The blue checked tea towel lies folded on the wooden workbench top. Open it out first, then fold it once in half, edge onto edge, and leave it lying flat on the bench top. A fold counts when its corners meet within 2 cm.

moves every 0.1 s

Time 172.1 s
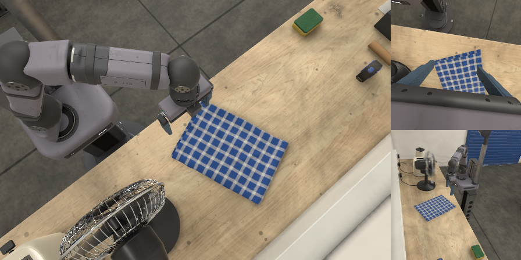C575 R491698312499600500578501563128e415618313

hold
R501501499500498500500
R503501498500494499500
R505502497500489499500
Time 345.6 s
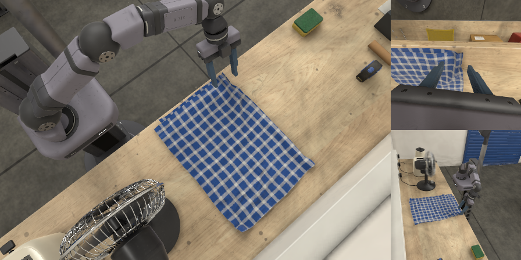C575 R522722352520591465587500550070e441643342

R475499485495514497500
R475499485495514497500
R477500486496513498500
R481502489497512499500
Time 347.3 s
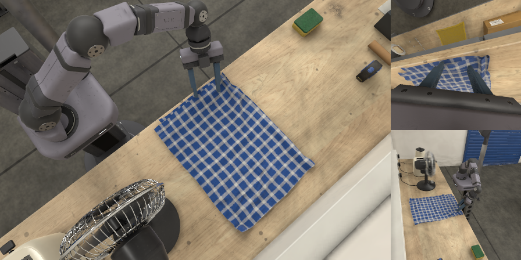C575 R507728343513586451597499524070e437639342

hold
R500503500
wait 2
R501503500501499500503
R503503502501497500500
R503503502501495501508
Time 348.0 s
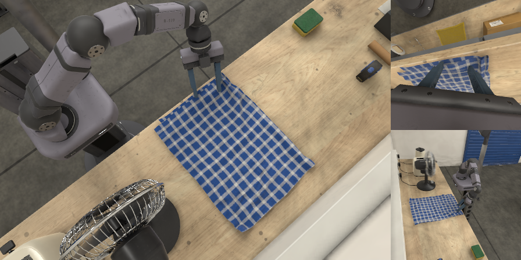C575 R508728343514587452597499525073e437639342

R505503504501494500500
R505503504501494500509
R505503505500494499500
R505503504500495499508
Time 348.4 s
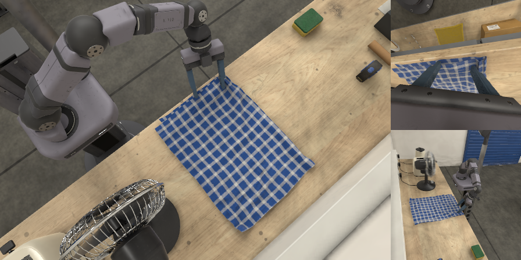C575 R509729344516587453595500533090e436639342

R505503504501495500500
R504503503501496500504
hold
R502503501
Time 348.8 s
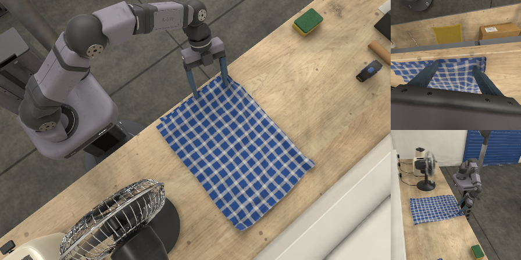C575 R511729346519587454592500538102e436639342

hold
hold
hold
R501492500500500499490
R503485502501499499490
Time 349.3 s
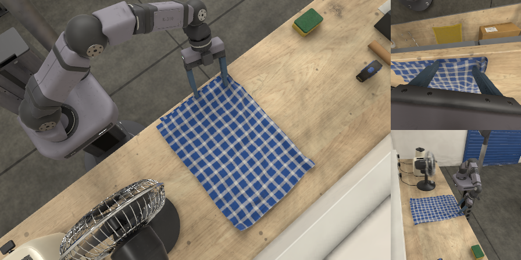C575 R511728346519587454592500538099e436639342

R511483506503495501460
R519487510504490502460
R525493513505487503461
R527498514505486503500
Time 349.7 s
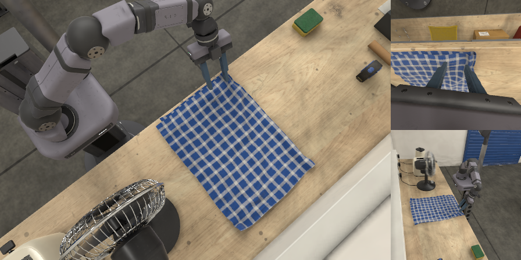C575 R518722350522590462587500550041e437640341

R525500513505488503500
R520503510504490502500
R513508507502493501500
R506513504501497500500
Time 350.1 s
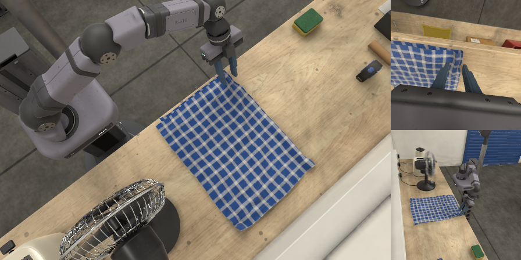C575 R527723354524592470578500562038e442646341

R502514502501499500500
R501513500
R500508499
hold
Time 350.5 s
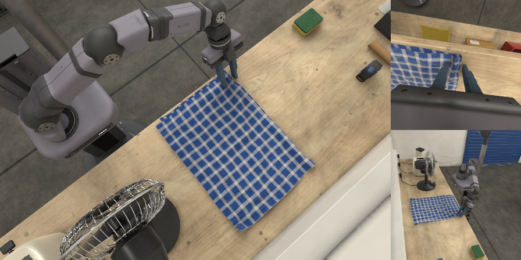C575 R527729354524593471578500563038e443647342

hold
R501498501500500500496
R503497502500500500484
R504498503
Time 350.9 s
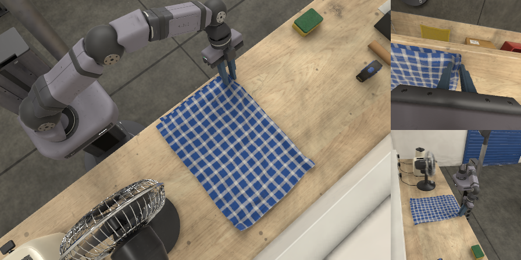C575 R528728355524593471578499563023e444647342

R504499504500500500490
R503500503500500500478
R503500502
hold
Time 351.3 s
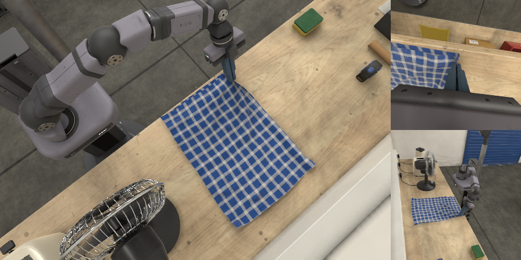C575 R529728356524593471578499563003e445650343

R501501501
hold
hold
hold
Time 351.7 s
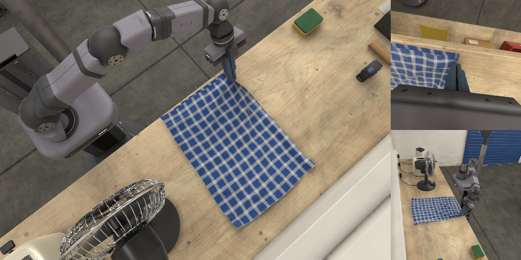C575 R530728356524593471578499563003e445650343

R503501502499498500511
R506501505498496499525
R509501508497493498500
R512499510497489497500
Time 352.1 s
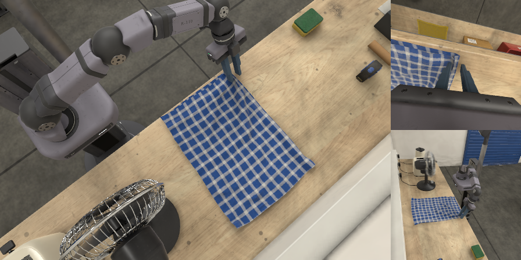C575 R533728359528591470572500569028e446652344

R515499512496487496500
R517497513496487495512
R517491509496488494500
R514486502496491494508
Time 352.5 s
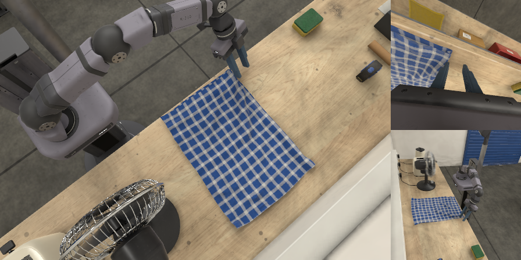C575 R539726363539588471560500580040e445654346

R511483492500499494500
R510483483504506493500
R511483472506510492500
R514482464506511491500
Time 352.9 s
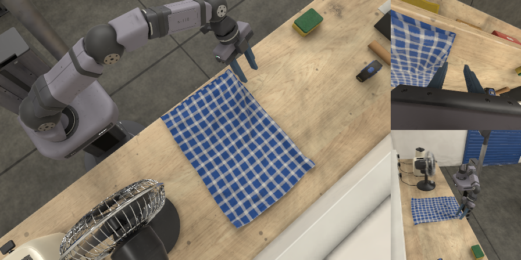C575 R544719356546584472563491577048e443647342

R520486457504508491500
R525493453500504492500
R527499452498501493500
R528501452496499494500
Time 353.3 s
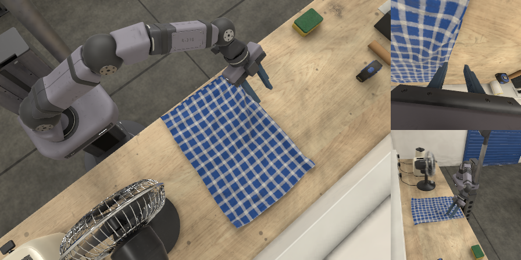C575 R555715334555578469567481572048e444644333

R528500452496498494500
R528500452496498494500
R528500451496498494500
R528501452496498494500
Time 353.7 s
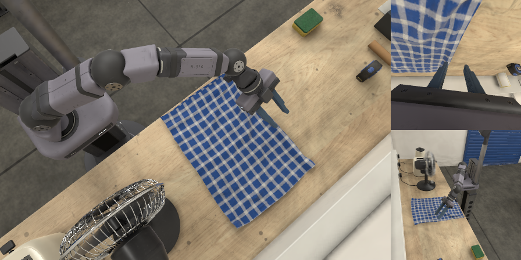C575 R567716312562571467563480575048e449647325

R526502455496499494500
R524503460496499494500
R519506469497499496500
R514510478
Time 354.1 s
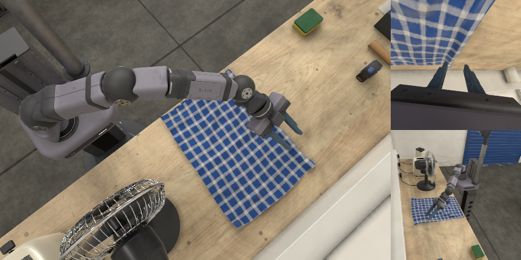C575 R576718296567566465561480577048e454653318

R511513485499500499500
R509516488
R508515491500500499500
R507513492
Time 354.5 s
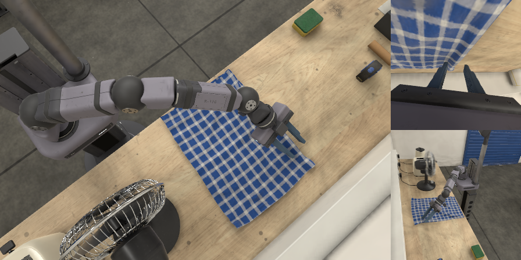C575 R580724291567565464561480577048e457661316

R504508495
hold
hold
hold
R501500501500500500488
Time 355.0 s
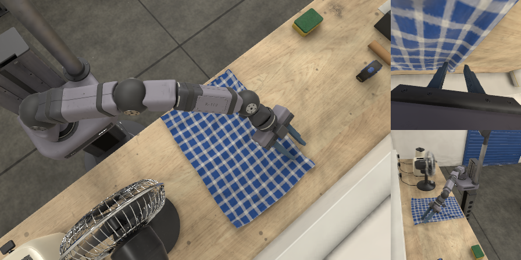C575 R580726291567565464560479577048e458663315

R501501501500500500472
R501502501
R501501501500500500490
R501501501500500500490
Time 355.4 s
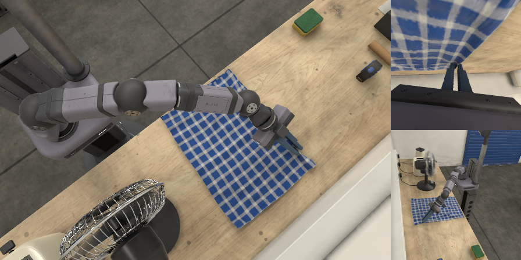C575 R581726291567565464560479577010e458664315

R501501501500500500495
R500501500500500500495
R500500500
hold
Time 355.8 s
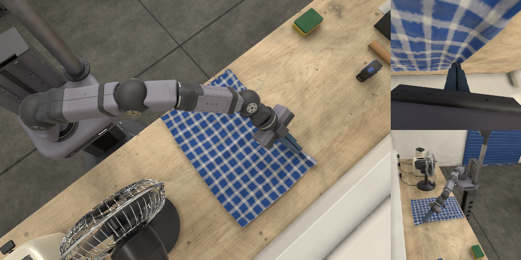C575 R581726291567565464560479577002e458664315

hold
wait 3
R503499503
R506498506
R506499507
